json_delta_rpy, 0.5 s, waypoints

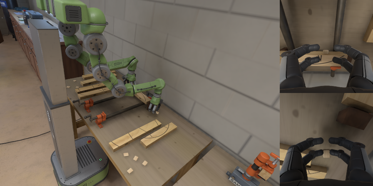R 507 -342 46, 0 0 -100, 95 31 0, 11, tips 18 -14 130, 18 13 131, -18 16 132, -18 -16 132. L 466 -52 118, 0 0 -100, -1 100 0, 32, tips 18 25 131, 18 -24 131, -18 -24 130, -18 24 130. Base. Camera -280 -978 807, 59 62 -52, 77 -63 13

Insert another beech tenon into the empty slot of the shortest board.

{"right": {"position": {"x": -25.4, "y": 67.1, "z": 41.2}, "rotation": {"roll": 0.0, "pitch": -0.1, "yaw": 27.1}, "grip": 0.00, "thumb": {"thumb_x": 0.0, "thumb_y": 7.5, "thumb_z": 0.0}, "index": {"index_x": 0.0, "index_y": -9.7, "index_z": 0.1}, "middle": {"middle_x": 0.0, "middle_y": -1.0, "middle_z": -1.1}, "ring": {"ring_x": 0.0, "ring_y": 0.9, "ring_z": -1.1}}, "left": {"position": {"x": 19.8, "y": 79.4, "z": 0.7}, "grip": 0.25, "thumb": {"thumb_x": 0.0, "thumb_y": -0.7, "thumb_z": 0.1}, "index": {"index_x": 0.0, "index_y": 0.3, "index_z": 0.3}, "middle": {"middle_x": 0.0, "middle_y": 0.1, "middle_z": 0.1}, "ring": {"ring_x": 0.0, "ring_y": -0.1, "ring_z": 0.1}}}
